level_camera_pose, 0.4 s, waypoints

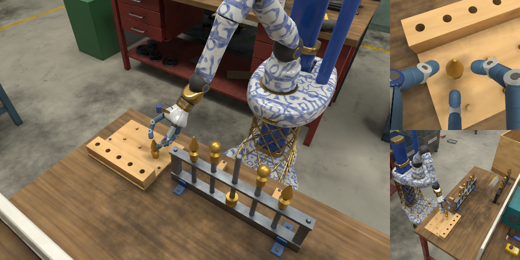R -128 707 676, -58 73 -37, -17 34 93, 49, tips 0 -32 147, 28 16 146, -28 16 147. Base. Camera 777, 0 69 72, 100 0 0
R468677419442573463483534593049t500500500i500500500m500500500 B500500500

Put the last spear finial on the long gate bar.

R465680417442572463482534593049
